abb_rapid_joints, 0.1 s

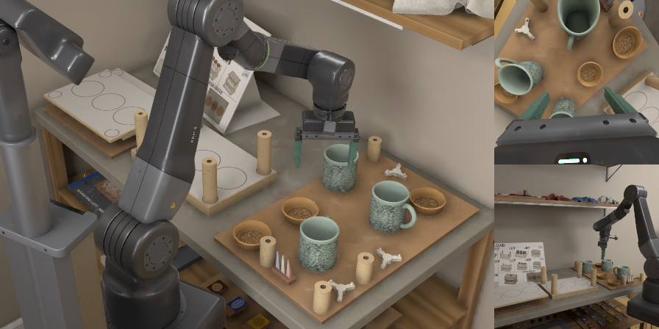R joints 14 33 85 1 63 -43, 517 -181 169, -1 1 -100, -48 88 1, 106. Torso joints 498. Base. Camera -771 -671 1142, 72 38 -58, 47 -88 1
MoveAbsJ [14.2,33.2,84.7,0.6,62.6,-42.9], vmax, fine, tool0;
g_MoveTo 106.5;
Set_torso [498.3];
Set_base [0.0,0.0,0.0];

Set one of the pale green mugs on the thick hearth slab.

MoveAbsJ [18.7,37.4,78.8,0.1,64.0,-47.8], vmax, fine, tool0;
Set_base [0.1,0.1,0.0];
